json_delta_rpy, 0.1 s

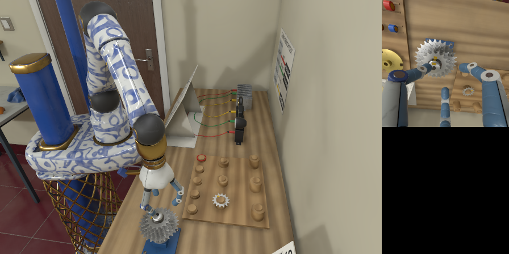R 295 -357 983, 1 0 -100, 53 85 0, 62, tips 0 -39 147, 34 20 147, -34 20 146. Base. Camera 403 -838 1553, -2 84 -55, 100 0 -3

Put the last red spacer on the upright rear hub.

{"arm": {"position": {"x": 8.0, "y": 20.5, "z": -1.4}, "grip": 0.35, "thumb": {"thumb_x": 0.0, "thumb_y": -4.6, "thumb_z": 2.8}, "index": {"index_x": 8.7, "index_y": 4.7, "index_z": 3.8}, "middle": {"middle_x": -8.5, "middle_y": 5.6, "middle_z": 3.8}}}
